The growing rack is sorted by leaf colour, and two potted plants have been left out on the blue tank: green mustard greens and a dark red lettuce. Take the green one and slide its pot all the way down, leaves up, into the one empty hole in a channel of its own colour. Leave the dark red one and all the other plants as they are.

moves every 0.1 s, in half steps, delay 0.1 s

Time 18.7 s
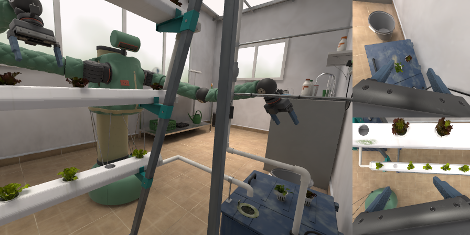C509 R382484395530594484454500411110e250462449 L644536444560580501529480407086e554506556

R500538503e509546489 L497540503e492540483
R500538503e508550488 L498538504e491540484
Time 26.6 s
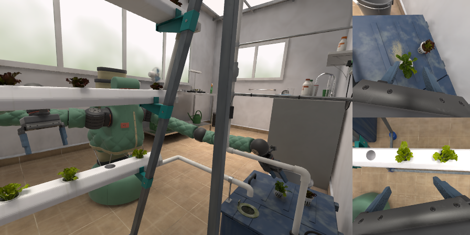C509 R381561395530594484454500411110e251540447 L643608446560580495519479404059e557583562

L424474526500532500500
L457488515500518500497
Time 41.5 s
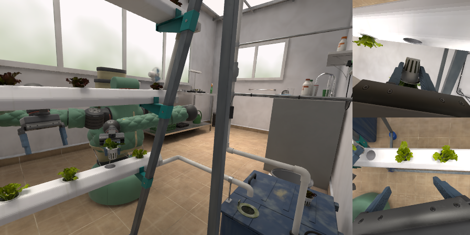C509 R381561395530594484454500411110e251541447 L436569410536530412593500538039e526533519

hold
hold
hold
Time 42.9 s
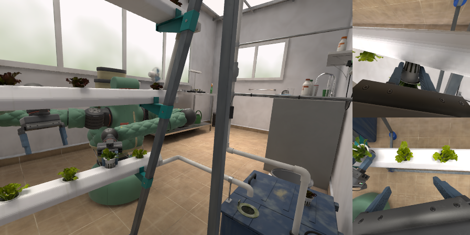C509 R382561395530594484454500411110e251541447 L434581410536530412593500538039e524540516

hold
hold
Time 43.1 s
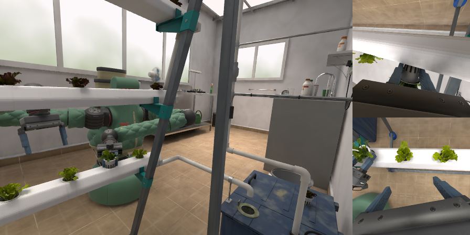C509 R381561395530594484454500411110e251541447 L433582410536530411593500538039e524541516

hold
L500496500500500500540
L500496500500500500540
L499496501500500500540
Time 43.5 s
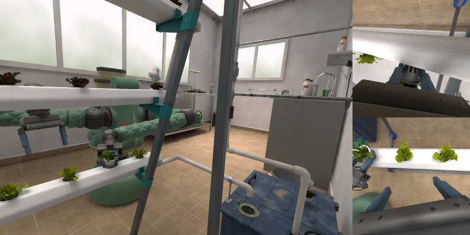C509 R381561395530594484454500411110e251541447 L434582410536530412593500538043e523541516

L500496503499500501540
L500498503499500501535
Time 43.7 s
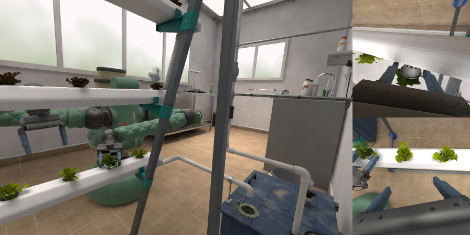C509 R381561395530594484454500411110e251541447 L433582410536530412593500538075e523541516

hold
hold
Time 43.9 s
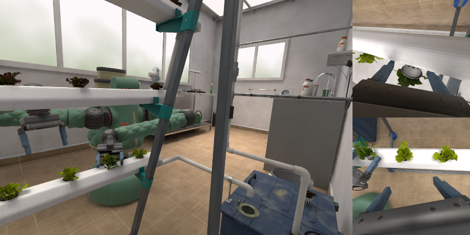C509 R381561395530594484454500411110e251541447 L433582410536530411593501538096e524541516

hold
L497494508
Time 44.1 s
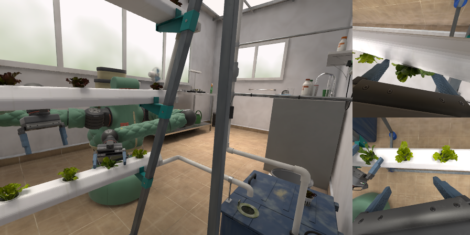C509 R382561395530594484454500411110e251541447 L433582410536530411593501538110e524541516

L492490524
L484482542
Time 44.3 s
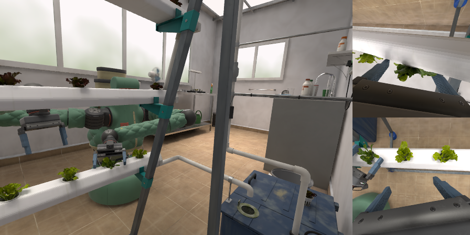C509 R381561395530594484454500411110e251541447 L433582411536530411593501538110e524541516

L478478556
L470476565
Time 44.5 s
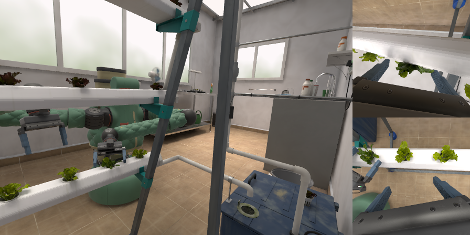C509 R381561395530594484454500411110e251541447 L431580416536530411593501538110e524540517

L463476575
L460478575
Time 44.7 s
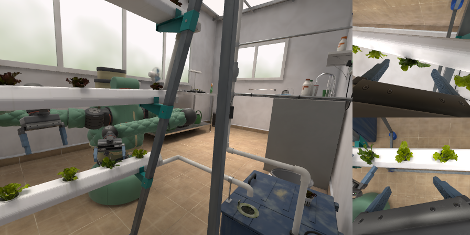C509 R381561395530594484454500411110e251541447 L429578421535530411593501537110e524539517

L463480569
L469482555
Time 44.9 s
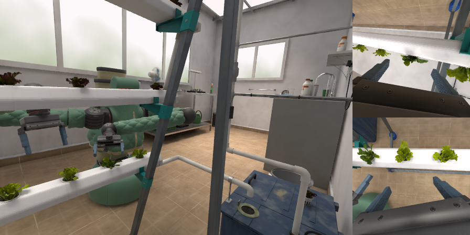C509 R381561395530594484454500411110e251541447 L423576431535530411593501537110e522537515

L475486541
L485492525
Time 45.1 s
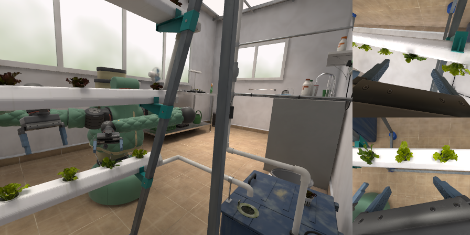C509 R381561395530594484454500411110e251541447 L420574436535530411593501537110e521537514

L494496511
hold
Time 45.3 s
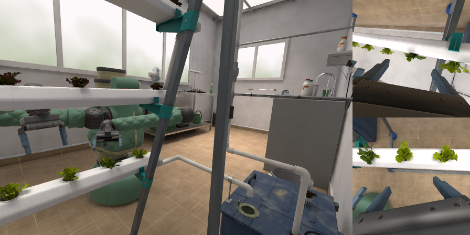C509 R381561395530594484454500411110e251541447 L419574438536530411593501537110e521537514

hold
hold
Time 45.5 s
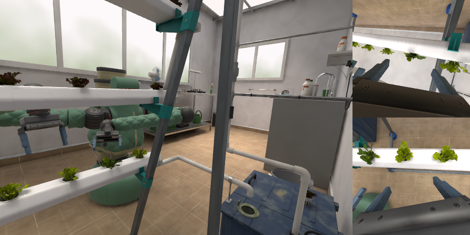C509 R382561395530594484454500411110e251541447 L419574438536530411593501538110e521537514

hold
hold
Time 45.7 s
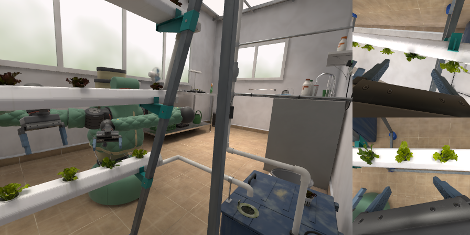C509 R382561395530594484454500411110e251541447 L419574438536530411593501538110e521537514

hold
hold
